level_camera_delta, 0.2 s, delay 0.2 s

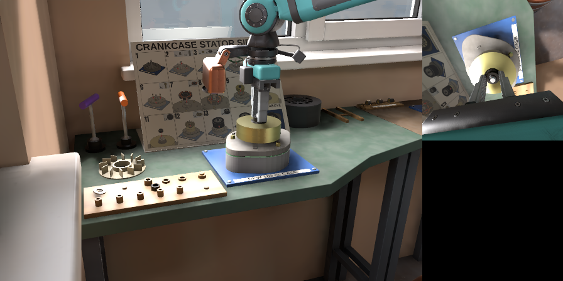R 111 271 864, 0 100 0, 25 0 -97, 28. Base. Camera 396, 0 36 93, 100 1 0

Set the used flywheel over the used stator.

R500506500500500500473 B500500500
